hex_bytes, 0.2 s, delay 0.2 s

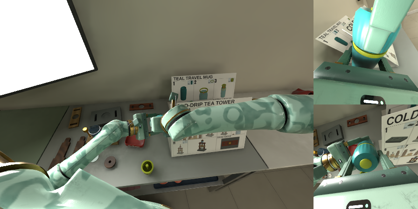R 20 410 291, -19 80 57, 98 10 19, 69. L 17 468 332, 90 25 36, 15 59 -79, 67. Base. Head 22 46. Camera 666, 0 72 70, 100 0 0

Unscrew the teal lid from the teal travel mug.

80680580480C7EB2B57E08037FC7FF8008008007DC800800800800800
